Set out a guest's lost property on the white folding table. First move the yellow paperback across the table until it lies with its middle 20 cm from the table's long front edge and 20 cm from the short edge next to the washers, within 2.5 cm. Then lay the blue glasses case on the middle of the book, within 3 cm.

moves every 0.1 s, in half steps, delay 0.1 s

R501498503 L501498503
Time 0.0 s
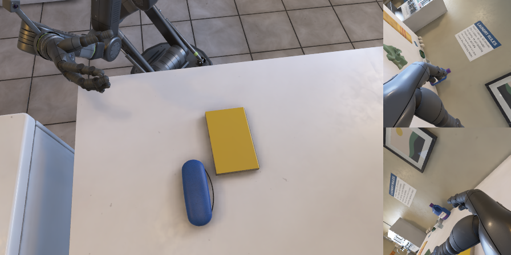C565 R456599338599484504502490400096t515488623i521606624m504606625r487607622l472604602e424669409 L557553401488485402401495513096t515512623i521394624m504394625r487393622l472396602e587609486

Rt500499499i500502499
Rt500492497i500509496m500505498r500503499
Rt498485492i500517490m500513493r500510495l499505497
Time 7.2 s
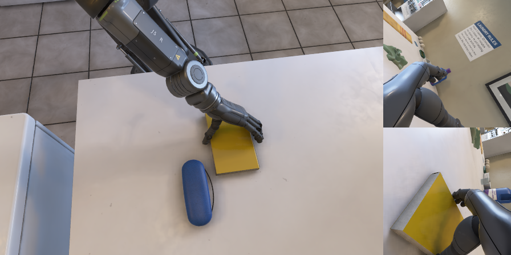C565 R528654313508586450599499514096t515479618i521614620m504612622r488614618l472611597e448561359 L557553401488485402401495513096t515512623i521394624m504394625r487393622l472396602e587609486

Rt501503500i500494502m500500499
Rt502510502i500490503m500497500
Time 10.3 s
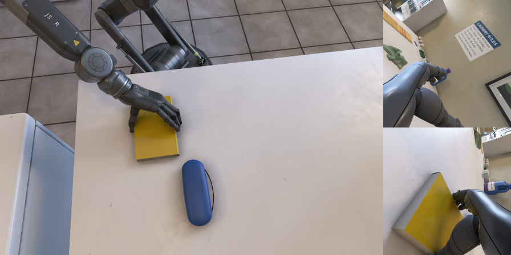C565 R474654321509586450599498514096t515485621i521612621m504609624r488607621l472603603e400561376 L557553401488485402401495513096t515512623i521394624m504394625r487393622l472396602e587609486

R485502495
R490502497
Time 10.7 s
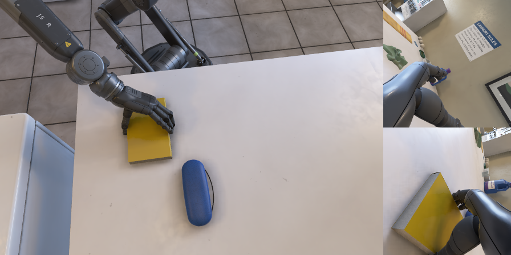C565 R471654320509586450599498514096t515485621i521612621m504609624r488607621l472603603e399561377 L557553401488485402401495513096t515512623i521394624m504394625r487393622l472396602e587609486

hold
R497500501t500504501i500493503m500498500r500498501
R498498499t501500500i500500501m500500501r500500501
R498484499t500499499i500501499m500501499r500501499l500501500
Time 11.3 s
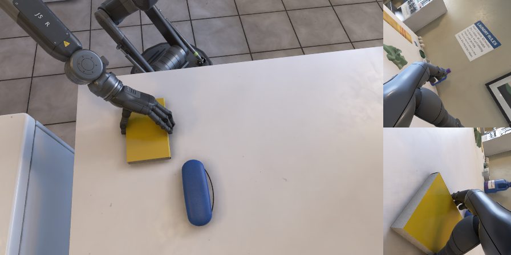C565 R471651320509586450599498514096t516483620i521613621m504610623r487608621l472603603e400558378 L557553400488485402401495513096t515512623i521394624m504394625r487393622l472396602e587609486

R517410484i500496502m500498502r500499501l500501499
R534406463499500502500t499503501i501493503m500499500
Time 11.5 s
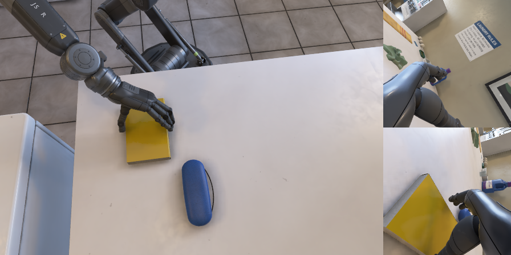C565 R472643318509586450599498514096t515482620i520611622m504611623r487610620l473604602e403551380 L557553401488485402401496513096t515512623i521394624m504394625r487393622l472396602e587609486

R552422443t500511503i500489504m500497501
R567450426499500502500t500504502i500497501m500497501
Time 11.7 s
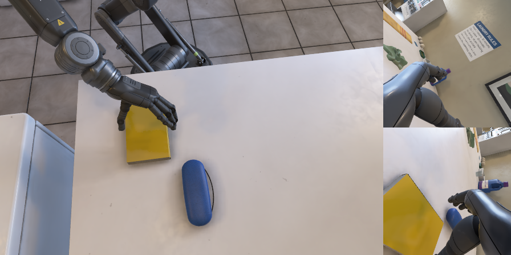C565 R477635313508586450599499514096t515486621i521605625m504609623r487607622l473601604e410546379 L557553401488484402401495513096t515512623i521394624m504394625r487393622l472396602e587609486

R575474415498502504500t500501502
R578494414t500499501i500502499m500501500
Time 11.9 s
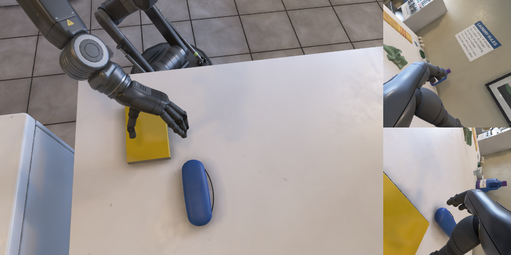C565 R485632304507586450599500514096t515487622i521604625m504607624r487607622l473601604e420545374 L557553401488485402401495513096t515512623i521394624m504394625r487393622l472396602e587609486

R578504414497500501500t500508502i500496501m500498500
R575510416496500500500t500501501i500501500m500499501
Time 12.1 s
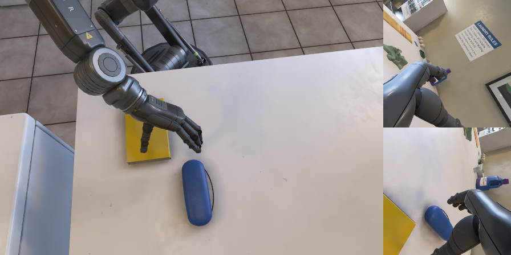C565 R493632295506586449599501514096t515489623i521604625m504608624r487607622l473601604e430548368 L557554400488485402401495513096t515512623i521394624m504394625r487393622l472396602e587609486

R567514424m500499501
R550514444497500501500
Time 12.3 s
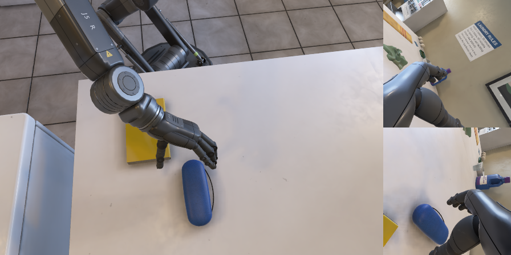C565 R500634287505586449599502513096t515489623i521605624m504606625r487607622l473601604e439553364 L557554401488485402401495513096t515512623i521394624m504394625r487393622l472396602e587609486

R532510462
R515502483
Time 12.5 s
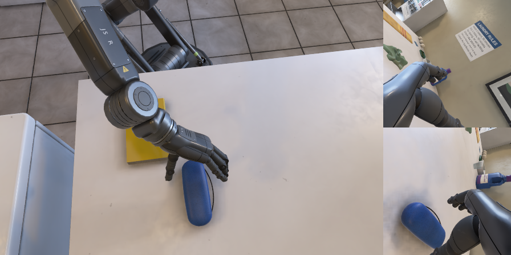C565 R504636283505586449599503514096t515488623i521606624m504606625r487607622l473601604e444557361 L557554400488485402401495513096t515512623i521394624m504394625r487393622l472396602e587609486

hold
hold
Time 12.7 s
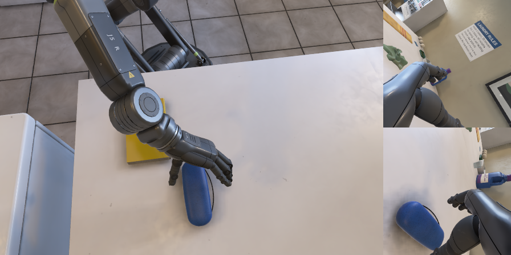C565 R505636282505586449599503514096t515488623i521606624m504606625r487607622l473601604e445557361 L557553401488485402401495513096t515512623i521394624m504394625r487393622l472396602e587609486

hold
R499498502
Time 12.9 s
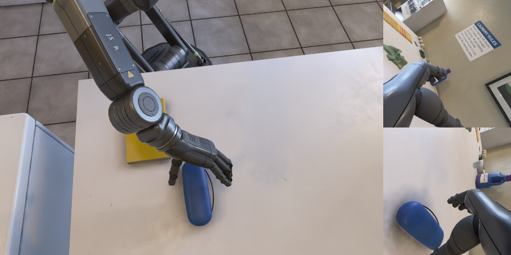C565 R505636282505585448599502514096t515488623i521606624m504606625r487607622l473601604e444557361 L557553401488485402401495513096t515512623i521394624m504394625r487393622l472396602e587609486

Rm500499500
Ri498500500m500485500r500493501l499502499
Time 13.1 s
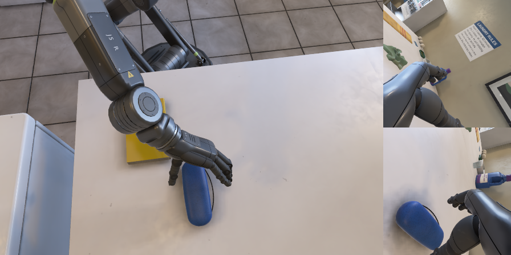C565 R505636282505585448599502514096t515488623i521606624m504606625r487607622l473601604e444558361 L557553401488485402401495513096t515512623i521394624m504394625r487393622l472396602e587609486

Ri496500500m500453485r500461496l501482505
Ri495500499m501444465r502436470l505451497
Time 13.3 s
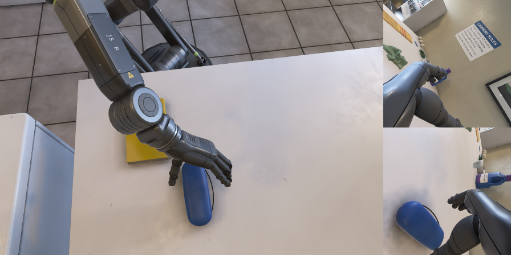C565 R505636282505585448599502514094t515488623i519606624m504588624r487595623l473599605e444558361 L557553401488485402401495513096t515512623i521394624m504394625r487393622l472396602e587609486

Rm502457453r502445450l507438471
Rm502481463r502472450l504458454
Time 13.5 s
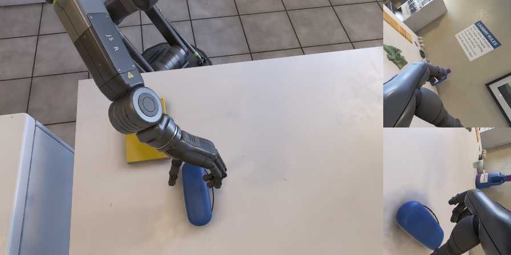C565 R505636282505585448599502514074t515488623i516605624m505549593r489545595l477554601e444558361 L557553401488485402401495513096t515512623i521394624m504394625r487393622l472396602e587609486

Rr501495472
Rl500500480
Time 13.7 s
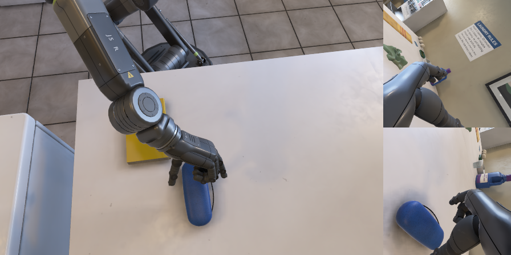C565 R505636282505585448599502514072t515488623i516606623m506544576r490540569l478538567e444558361 L557553401488485402401495513096t515512623i521394624m504394625r487393622l472396602e587609486

Rr500501497l501500496
Rr500500498l501500498
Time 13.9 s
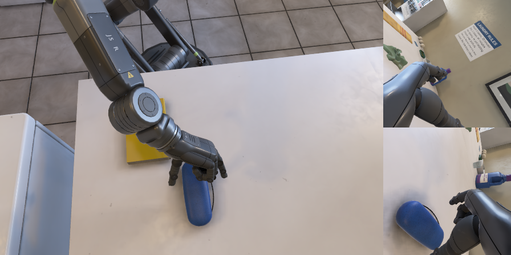C565 R505636282505585448599502514072t515488623i515606623m506543575r490540567l479538562e444558361 L557553401488485402401495513096t515512623i521394624m504394625r487393622l472396602e587609486

Rr500500499l501500498
Rl500500498
Rl500500499
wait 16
R499498502
R499506497
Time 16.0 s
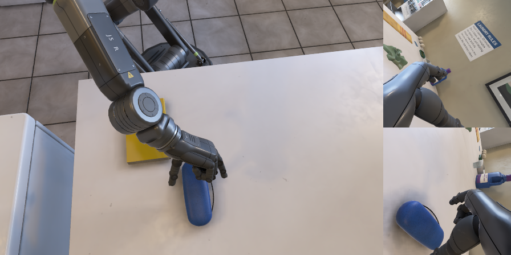C565 R505636282505585448599502514072t515488623i515606623m506543575r490540566l479538560e444558361 L557553401488485402401495513096t515512623i521394624m504394625r487393622l472396602e587609486

R499520493
R501544489
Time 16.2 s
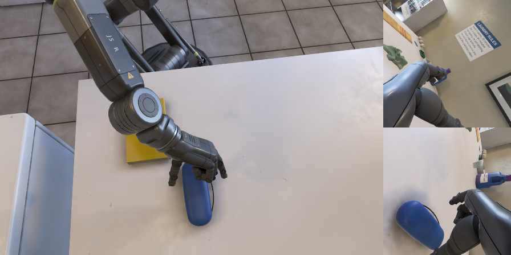C565 R505637281505585448599502514072t515488623i515606623m506543575r490540566l479538560e445559360 L557553401488485402401495513096t515512623i521394624m504394625r487393622l472396602e587609486

R503560486t500504502i500496502
R501562489
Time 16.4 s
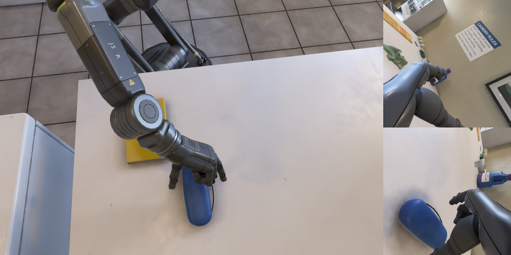C565 R505643280505585448599502514072t515488623i515606623m506543575r490540566l479538560e446564358 L557553401488485402401495513096t515512623i521394624m504394625r487393622l472396602e587609486

R499550493t500508501i500490502
R500534500t500511501i500488501
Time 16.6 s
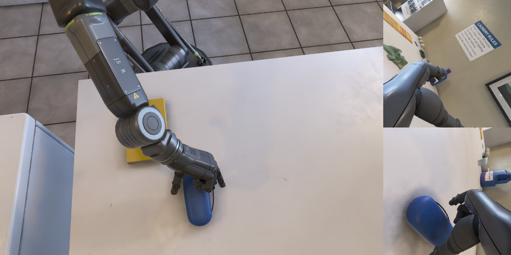C565 R505649278505586448599503514067t515491624i515603625m506543575r490540566l479538560e447569356 L557554400488485402401495513096t515512623i521394624m504394625r487393622l472396602e587609486

R499518502t500512500i499489500
R500506504i499497499
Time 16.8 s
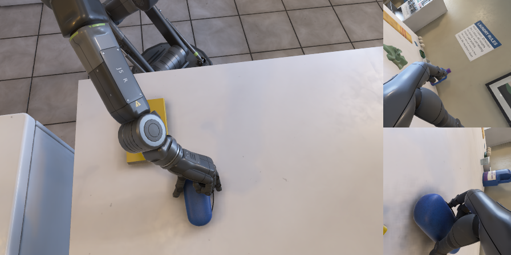C565 R505652278505585448599502514057t515496624i516593626m506543575r490540566l479538560e447570356 L557553401488485402401495513096t515512623i521394624m504394625r487393622l472396602e587609486

Rt501494499i500501500
Rt500499500i500493501m500500499r500500499l500501498
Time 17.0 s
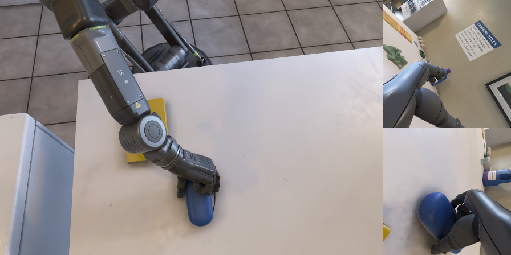C565 R505653278505585448599502513048t515504625i515591625m506544574r490540566l479538560e447571355 L557553401488485402401495513096t515512623i521394624m504394625r487393622l472396602e587609486

Rt500506500i501486500m500500497r500500497l501500497
Rt500512501i501485500m500500497l501500497
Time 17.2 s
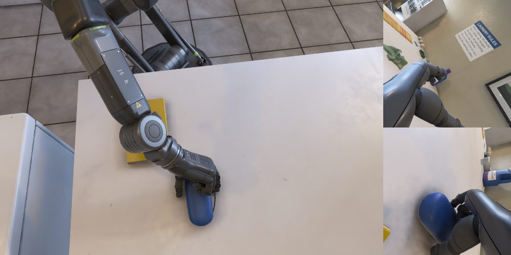C565 R505653278505585448599502513052t515499625i515589626m506544573r490540566l478539559e447571355 L557553401488485402401495513096t515512623i521394624m504394625r487393622l472396602e587609486

Rt500509500i500489499m500500497r500500497l501500497
Rt500511499i500489499m500500497r500500497
